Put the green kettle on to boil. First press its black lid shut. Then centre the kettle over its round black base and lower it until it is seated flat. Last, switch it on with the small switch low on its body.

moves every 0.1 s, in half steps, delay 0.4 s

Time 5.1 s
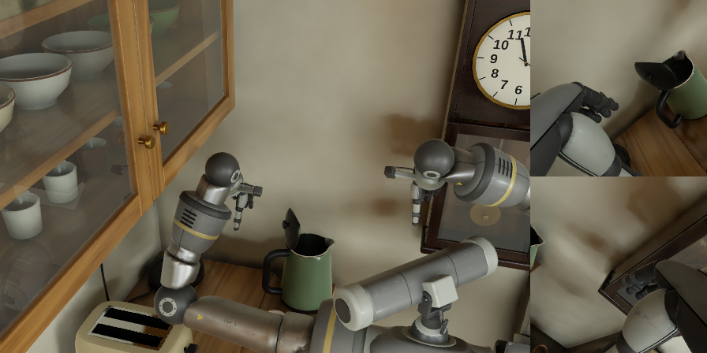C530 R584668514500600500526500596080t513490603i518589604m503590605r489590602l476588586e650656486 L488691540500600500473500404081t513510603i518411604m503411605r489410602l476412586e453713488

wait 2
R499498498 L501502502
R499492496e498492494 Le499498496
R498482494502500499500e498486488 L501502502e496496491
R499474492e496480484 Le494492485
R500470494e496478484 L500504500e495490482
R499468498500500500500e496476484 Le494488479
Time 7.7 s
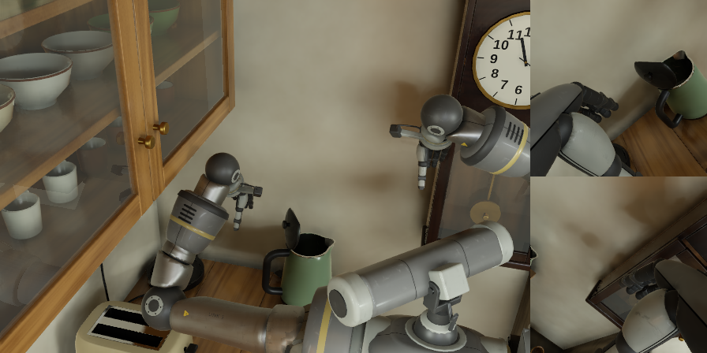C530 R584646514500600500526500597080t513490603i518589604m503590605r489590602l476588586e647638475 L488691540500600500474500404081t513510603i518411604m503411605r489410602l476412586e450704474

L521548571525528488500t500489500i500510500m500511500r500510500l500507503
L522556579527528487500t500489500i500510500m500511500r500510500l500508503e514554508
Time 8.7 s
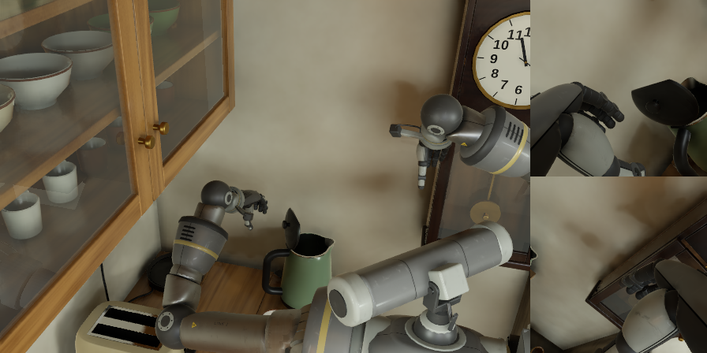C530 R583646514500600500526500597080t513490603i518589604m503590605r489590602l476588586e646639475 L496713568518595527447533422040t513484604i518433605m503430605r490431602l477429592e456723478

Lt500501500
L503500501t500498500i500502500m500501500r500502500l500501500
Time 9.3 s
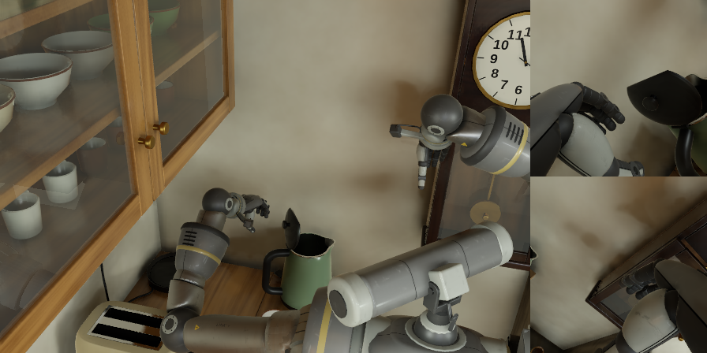C530 R584646514500600500526500597080t513490603i518589604m503590605r489590602l476588586e646639475 L497716571519594528446534423044t512489604i518433605m503432605r490432602l477430592e457725478

L559518514l500504500
L561516513t500499500i500499500m499500500l500503500
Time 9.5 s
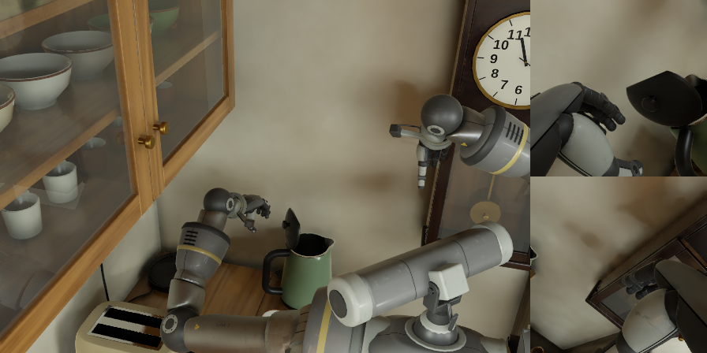C530 R584646514500600500526500597080t513490603i518589604m503590605r489590602l476588586e646639475 L499717571519594528446534423038t512486604i518436605m504435605r490435602l477433592e458725479

L561512515t501492499i500504499m500502499
L562510517t501483496i500509498m500504499
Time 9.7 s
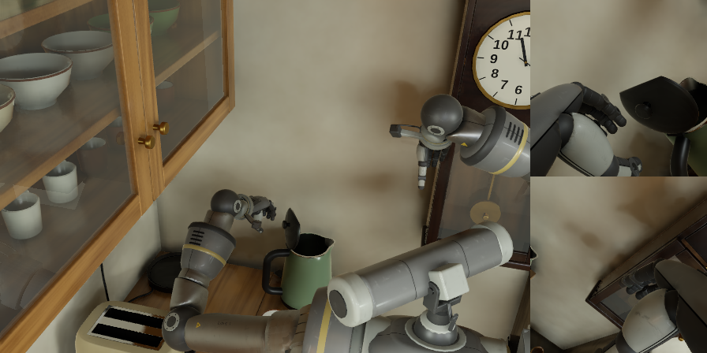C530 R584646514500600500526500597080t513490603i518589604m503590605r489590602l476588586e646639475 L505719573519594528446534423033t512484604i518438605m504438605r490438602l477435592e459725481

L564506516t502477493i500513497m501507498
L561508515t499505501i500497501m500499501
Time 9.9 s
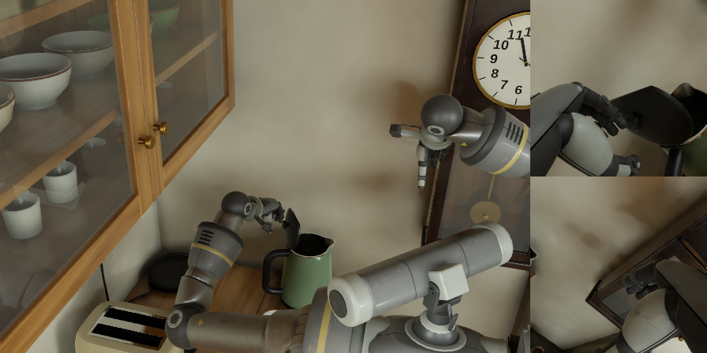C530 R584646514500600500526500597080t513490603i518589604m503590605r489590602l476588586e646639475 L511721574519594528446534423029t513482604i518441605m503440605r490440602l477438592e461726484

L549520511i500492502
L535534508t499515504
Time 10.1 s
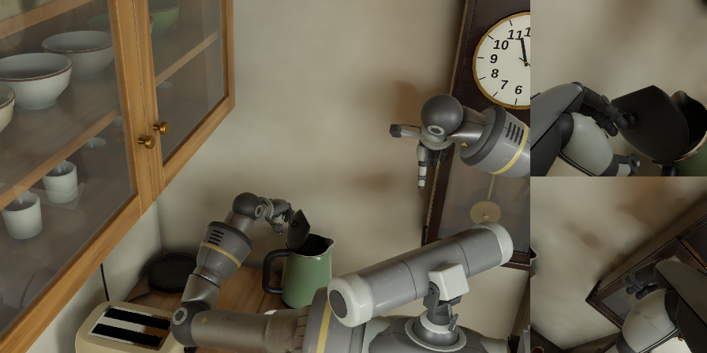C530 R584646514500600500526500597080t513490603i518589604m503590605r489590602l476588586e646639475 L518722576519594528446534423024t513478604i518442605m503441605r490441602l477438592e464728488

L521542505
L510542503
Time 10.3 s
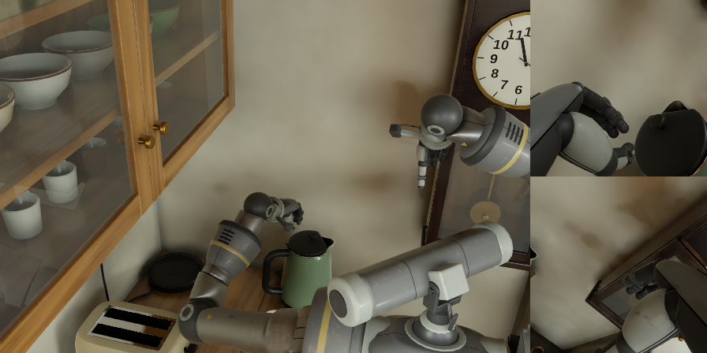C530 R584646514500600500526500597080t513490603i518589604m503590605r489590602l476588586e646639475 L525723578519594528446534423004t514464600i518451603m504445604r490441602l477439592e468729492

L503532501
L500522500
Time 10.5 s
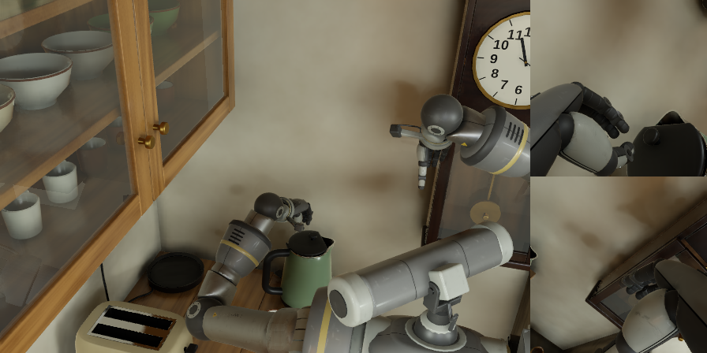C530 R584646514500600500526500597080t513490603i518589604m503590605r489590602l476588586e646639475 L529726579519594528446534423022t512476604i518443605m503441605r490441602l477439592e470732493

L500518500
L500518500
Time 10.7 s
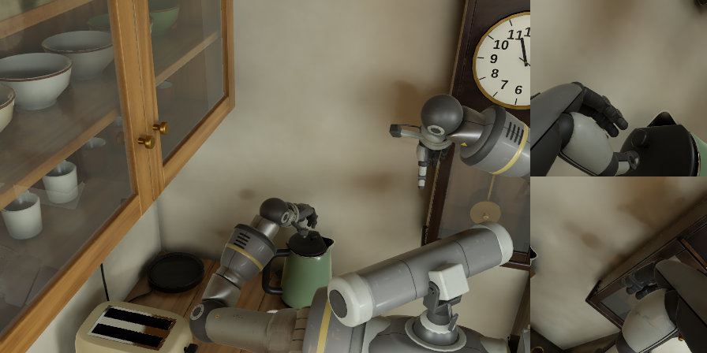C530 R584646514500600500526500597080t513490603i518589604m503590605r489590602l476588586e646639475 L531730579519594528446534423026t513480604i518441605m503441605r490441602l477439592e471734492

L500520500
L501524502m500501500
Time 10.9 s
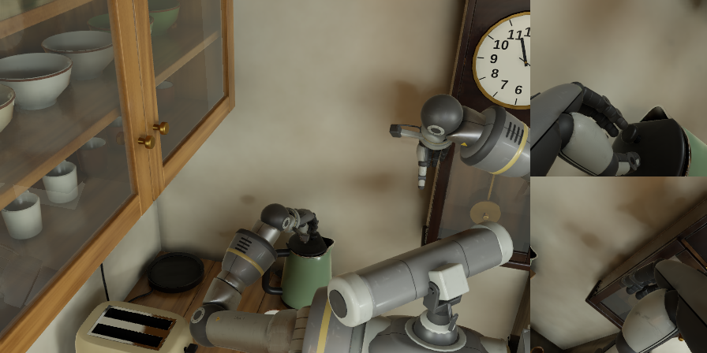C530 R584646514500600500526500597080t513490603i518589604m503590605r489590602l476588586e646639475 L532733579519594528446534423026t513480604i518441605m503441605r490441602l477439592e471735491

Li500501500
hold
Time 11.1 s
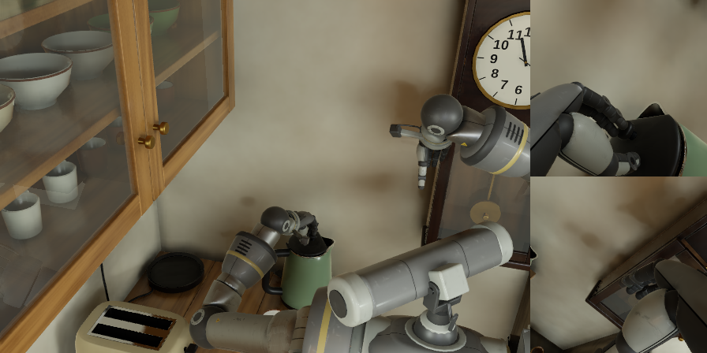C530 R584646514500600500526500597080t513490603i518589604m503590605r489590602l476588586e646639475 L532735579520594529446535424027t513480604i518441605m503441605r490441602l477439592e471735491

Lm500502501
Lm500503501
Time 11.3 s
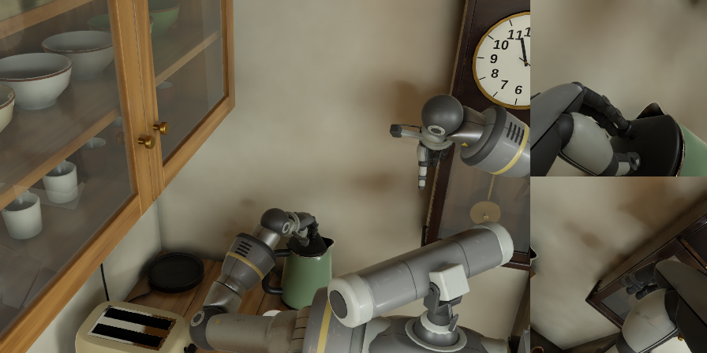C530 R584646514500600500526500597080t513490603i518589604m503590605r489590602l476588586e646639475 L532736579520594529446535424028t513480604i518440605m503440605r490441602l477439592e471736490

L498516501t500503500i500498500m500500501r500497500l500498500
L498500501t500506500i500494500m500495501r500494500l500494500
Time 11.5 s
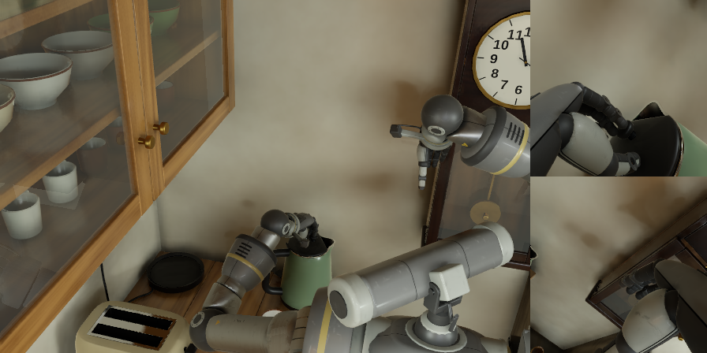C530 R584646514500600500526500597080t513490603i518589604m503590605r489590602l476588586e646639475 L532736579520593530446536424028t513480604i518441605m503440605r490441602l477439592e471736490

L499478503t500509500i500489500m500491501r500491500l500492500
L501446502t500511500i500489500m500486500r500489500l500490500
L499422498t500510500i500491500r500490500l500491499
L499420498m500495499
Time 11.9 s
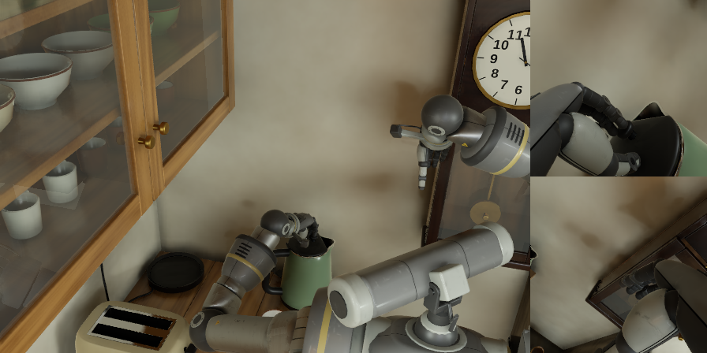C530 R584646514500600500526500597080t513490603i518589604m503590605r489590602l476588586e646639475 L532736579520593530446536424030t513482604i518440605m504439605r490439602l477437592e471736490

L500428500m500499500
L501446502
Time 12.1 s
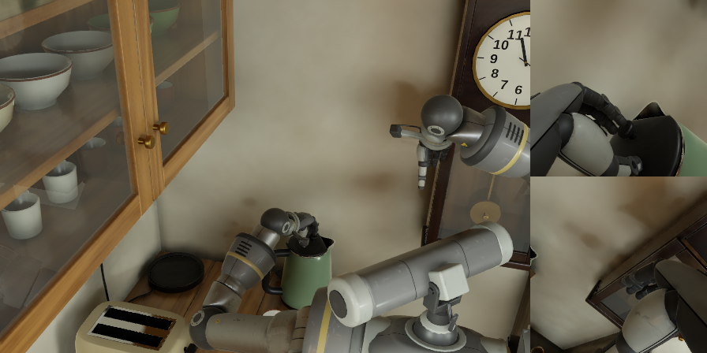C530 R584646515500600500526500597080t513490603i518589604m503590605r489590602l476588586e646639475 L532733580520594528446534423042t513487604i518432605m503433606r490433602l477431592e471733493

L500464500
L499482498
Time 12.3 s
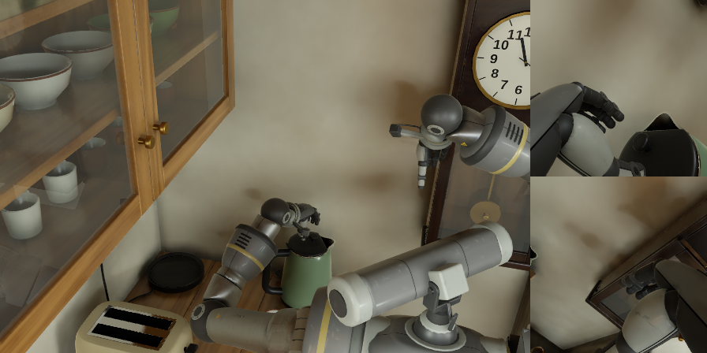C530 R584646514500600500526500597080t513490603i518589604m503590605r489590602l476588586e646639475 L532723579519594528446534423054t512494604i518427605m503426605r490427602l477425592e471730496

hold
L501500502l500501500
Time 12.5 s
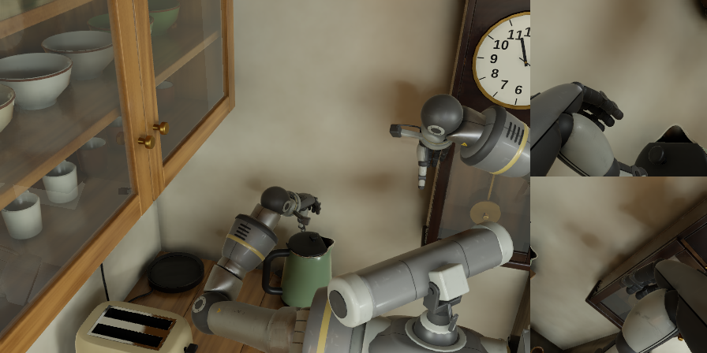C530 R584646514500600500526500597080t513490603i518589604m503590605r489590602l476588586e646639475 L532716579519594528446534423057t512495604i518426605m503426605r490425602l477424591e472727498

hold
hold
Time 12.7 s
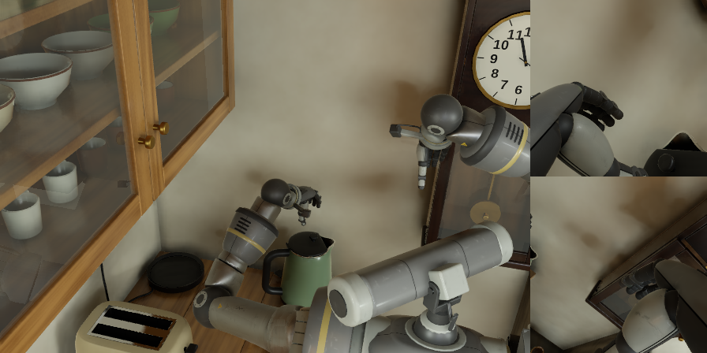C530 R584646514500600500526500597080t513490603i518589604m503590605r489590602l476588586e646639475 L532713579519594528446534423057t512495604i518426605m503426605r490425602l477424591e472726499

L500502500501502502500l500501501
L498504501505504507500
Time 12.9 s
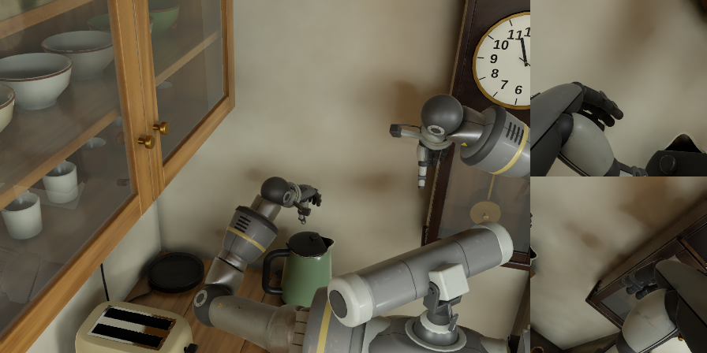C530 R584646514500600500526500597080t513490603i518589604m503590605r489590602l476588586e646639475 L532713579519594528446534423057t512496604i518426605m503426605r490425602l477424591e472726499

L496508501509506518500l500500501
L494510502511508528500l500499500
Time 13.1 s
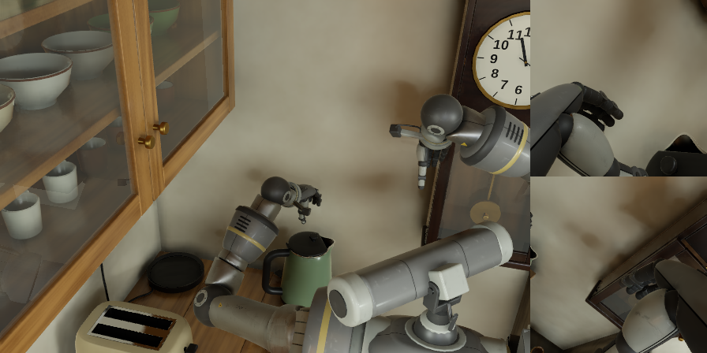C530 R584646514500600500526500597080t513490603i518589604m503590605r489590602l476588586e646639475 L532713579519594528446534423057t512496604i518426605m503426605r490425602l477425591e473726499

L493512503514510537500
L489516504520514546500l500498499
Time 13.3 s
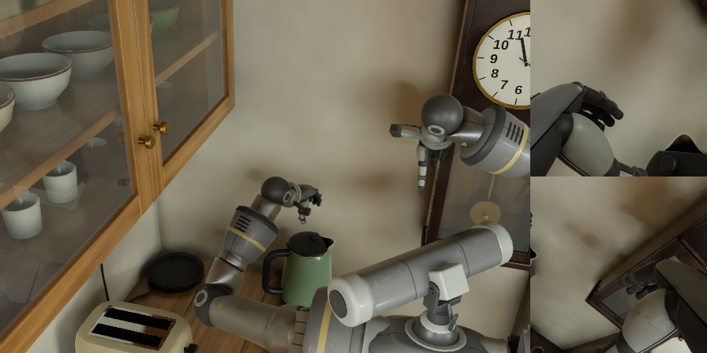C530 R584646514500600500526500597080t513490603i518589604m503590605r489590602l476588586e646639475 L532713579519594528444534424057t512496604i518426605m503426605r490425602l477425592e472726499

L484516504521518556500
L478516504522522564500e486474497
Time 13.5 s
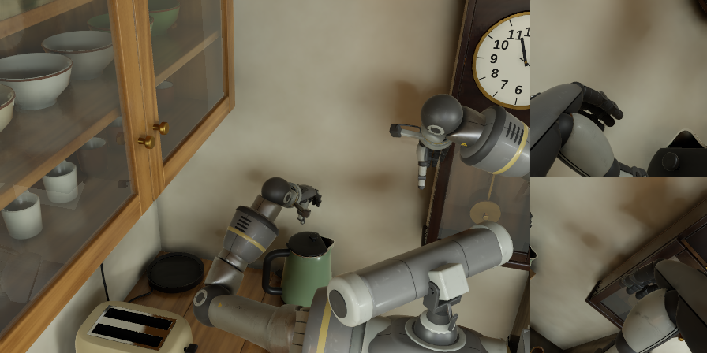C530 R584646514500600500526500597080t513490603i518589604m503590605r489590602l476588586e646639475 L531714580512594532440532427057t512496604i518426605m503426605r490425602l477426592e472725499

L474516504523524571500e481468494
L467514504523526577500e480468493
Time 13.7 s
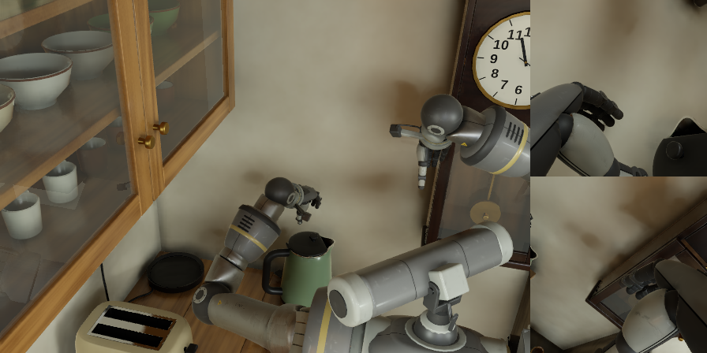C530 R584646514500600500526500597080t513490603i518589604m503590605r489590602l476588586e646639475 L530715580499593537432527431057t512496604i518426605m503426605r490425602l477425592e471723499

L464512505522530586500e482470492
L458508503520532591500e481468490
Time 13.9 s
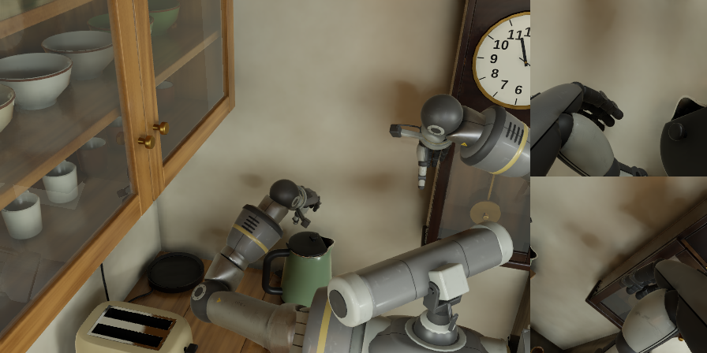C530 R584646514500600500526500597080t513490603i518589604m503590605r489590602l476588586e646639475 L527717581482587545423516438057t512496604i518426605m503426605r490425602l477424591e470721499

L457504499517532596500e478468487
L454502498514532599500e479470484
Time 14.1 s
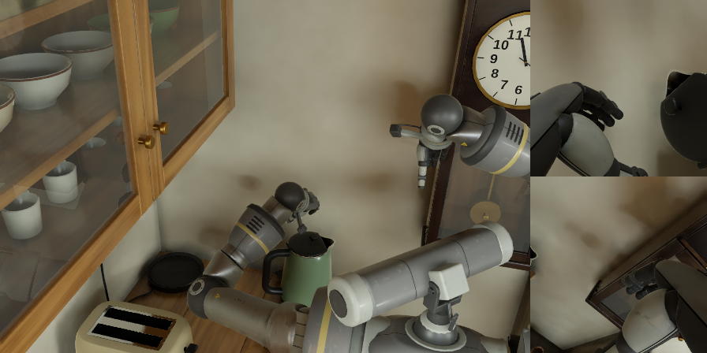C530 R584646514500600500526500597080t513490603i518589604m503590605r489590602l476588586e646639475 L523718582464575555415499447057t512496604i518426605m503426605r490425602l477424591e468717498

L453500494511534603500e477468479
L455498489506534605500e476468475
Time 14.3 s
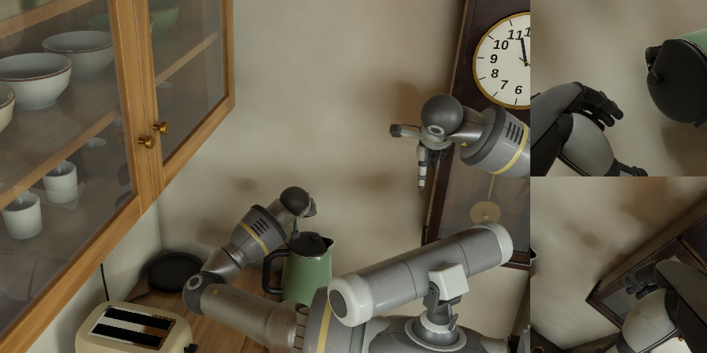C530 R584646514500600500526500597080t513490603i518589604m503590605r489590602l476588586e646639475 L519719583449556566414474456057t512496604i518426605m503426605r490425602l477424591e466714497

L458500486501530604500e478472476
L461500483499528603500e477474472
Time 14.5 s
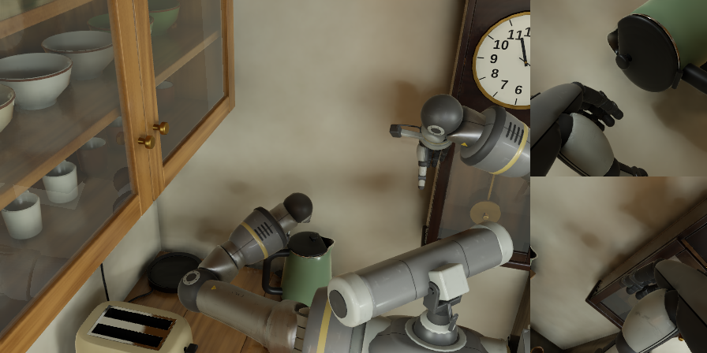C530 R584646514500600500526500597080t513490603i518589604m503590605r489590602l476588586e646639475 L514718583442531575424447463057t512496604i518426605m503426605r490425602l477424591e463710496

L464504477494528603500e477476468
L467506474492526602500e479476467
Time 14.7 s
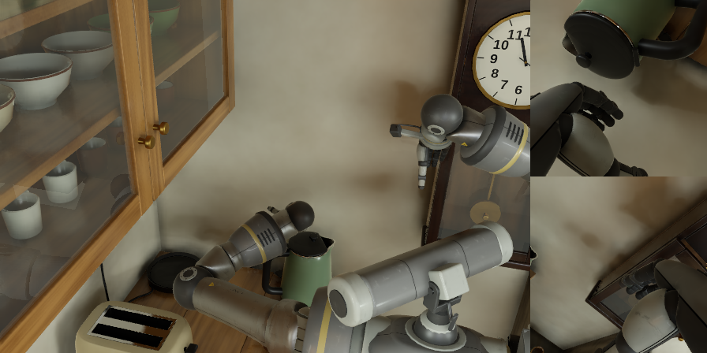C530 R584646514500600500526500597080t513490603i518589604m503590605r489590602l476588586e646639475 L508717582445505583446422469057t512496604i518426605m503426605r490425602l477424591e460707493

L470508471489522596500e478482465
L473514469485520591500e480488465
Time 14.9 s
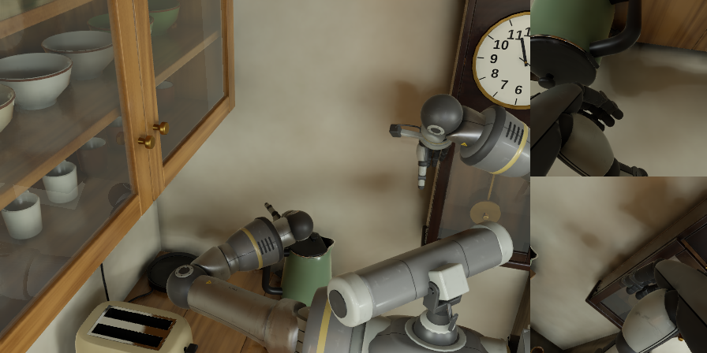C530 R584646514500600500526500597080t513490603i518589604m503590605r489590602l476588586e646639475 L504717581456485589476407473057t512496604i518426605m503426605r490425602l477424591e458704490

L477520468484518587500e483488466
L480520465484516581500
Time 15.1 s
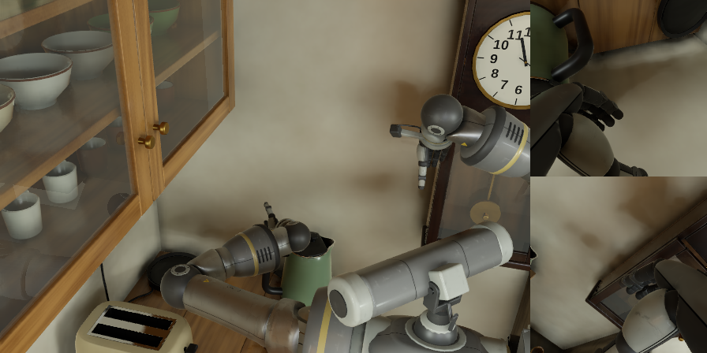C530 R584646515500600500526500597080t513490603i518589604m503590605r489590602l476588586e646639475 L501717579474474593511404476057t512496604i518426605m503426605r490425602l477424591e455701486

L481520462485512574500
L484522463485510568500
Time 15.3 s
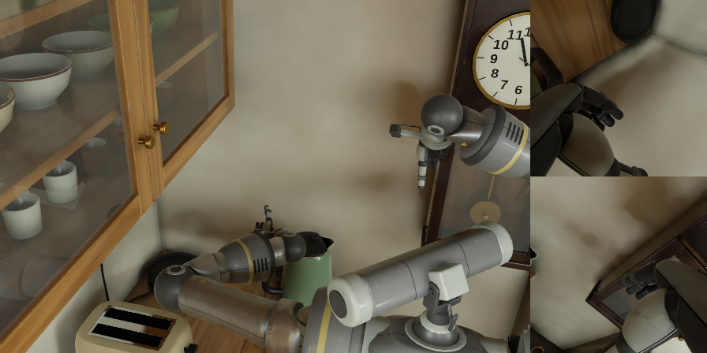C530 R584646514500600500526500597080t513490603i518589604m503590605r489590602l476588586e646639475 L498718575491472595542412478057t512496604i518426605m503426605r490425602l477424591e453700482

L488522468485510561500
L490522469486508552500
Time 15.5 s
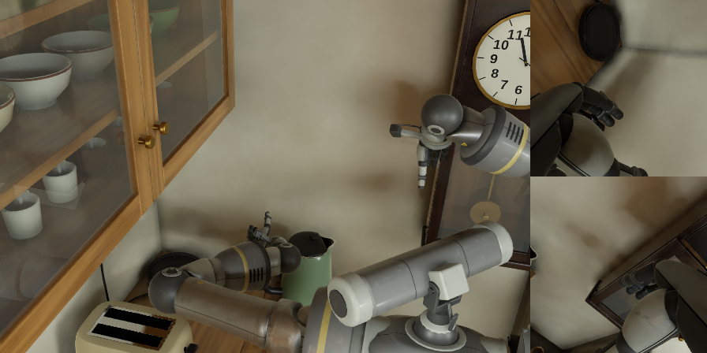C530 R584646514500600500526500597080t513490603i518589604m503590605r489590602l476588586e646639475 L497720572506477597567429479057t512496604i518426605m503426605r490425602l477424591e451699478

L491520471487506545500
Re501500502 L495518474489506538500e493502477
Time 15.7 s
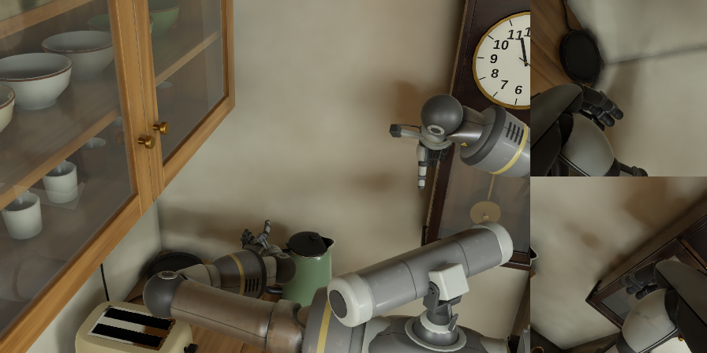C530 R584646514500600500526500597080t513490603i518589604m503590605r489590602l476588586e646639475 L495722567515485598583448479057t512496604i518426605m503426605r490425602l477424591e450698475

L497514480492506529500e495504481
L497508486495504521500e496502484
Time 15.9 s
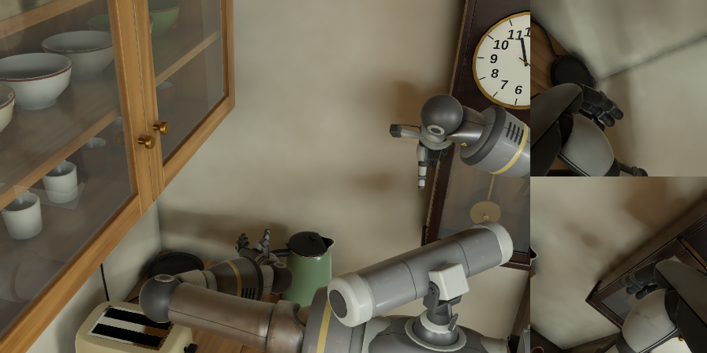C530 R584646514500600500526500597080t513490603i518589604m503590605r489590602l476588586e646639475 L494725564521495598592466478057t512496604i518426605m503426605r490425602l477424591e449698472

L496508489495502515500e498500490
L498504494498500507500e499500496
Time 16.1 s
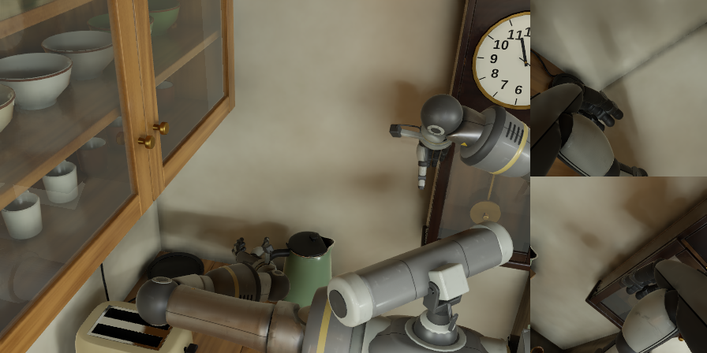C530 R584646514500600500526500597080t513490603i518589604m503590605r489590602l476588586e646639475 L493728561523503597595480478057t512496604i518426605m503426605r490425602l477424591e448698469

L499502498499500503500
hold
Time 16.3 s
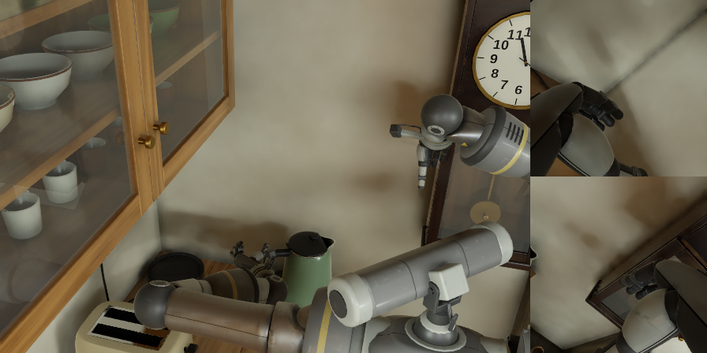C530 R584646514500600500526500597080t513490603i518589604m503590605r489590602l476588586e646639475 L493729559525508597596489476057t512496604i518426605m503426605r490425602l477424591e447698468

hold
hold
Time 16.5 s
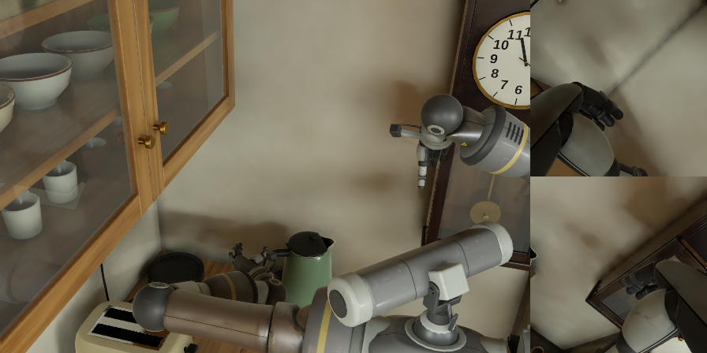C530 R584646514500600500526500597080t513490603i518589604m503590605r489590602l476588586e646639475 L492730558525510596597493476057t512496604i518426605m503426605r490425602l477424591e447698467

L506520504
L510542509
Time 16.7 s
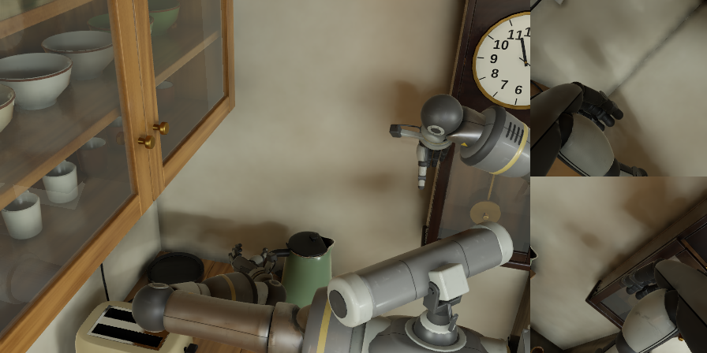C530 R584646514500600500526500597080t513490603i518589604m503590605r489590602l476588586e646639475 L492730558525511596597494476057t512496604i518426605m503426605r490425602l477424591e447698467

L516562513
L518572514
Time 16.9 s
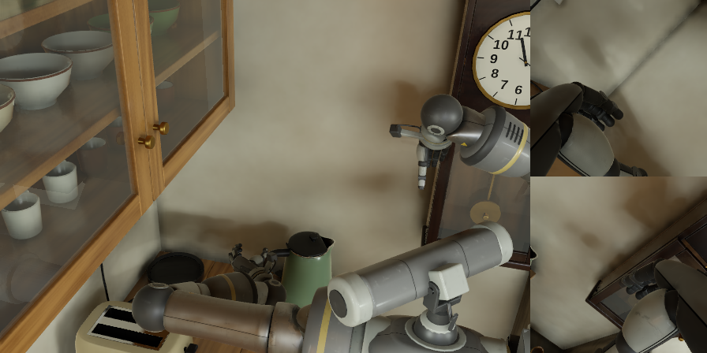C530 R584646514500600500526500597080t513490603i518589604m503590605r489590602l476588586e646639475 L492730558525511596597494476057t512496604i518426605m503426605r490425602l477424591e447698467

L518576514
L516570513
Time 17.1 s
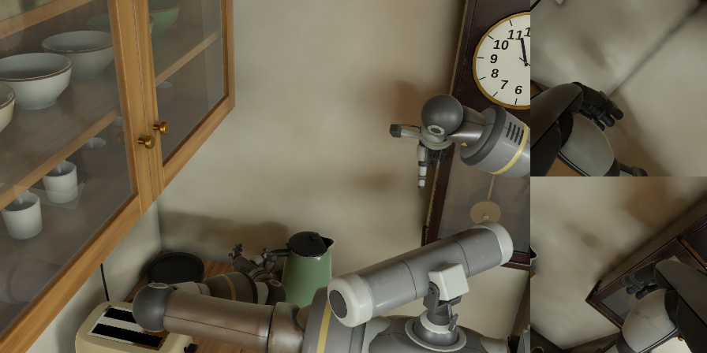C530 R584646514500600500526500597080t513490603i518589604m503590605r489590602l476588586e646639475 L493733558525511596597494476057t512496604i518426605m503426605r490425602l477424591e448699471

L512556510e526516546
L509538507
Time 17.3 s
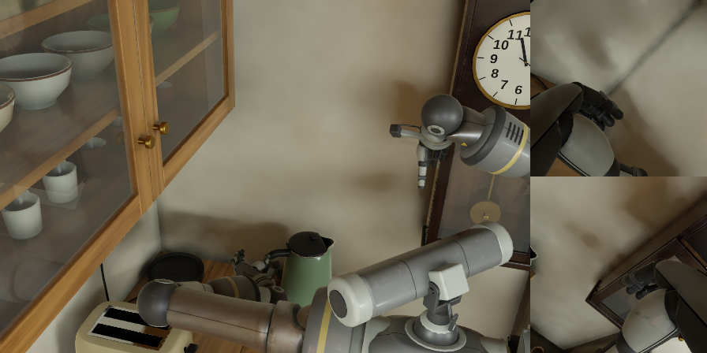C530 R584646514500600500526500597080t513490603i518589604m503590605r489590602l476588586e646639475 L495740560525511596597494476057t512496604i518426605m503426605r490425602l477424591e451701477

L506518504
hold
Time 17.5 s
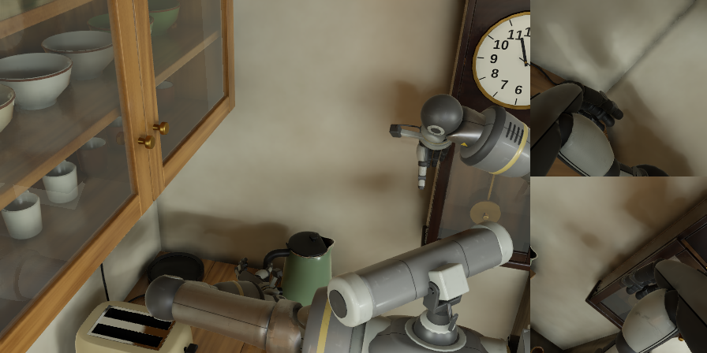C530 R584646514500600500526500597080t513490603i518589604m503590605r489590602l476588586e646639475 L497748561525511596597494476057t512496604i518426605m503426605r490425602l477424591e454704482

hold
hold
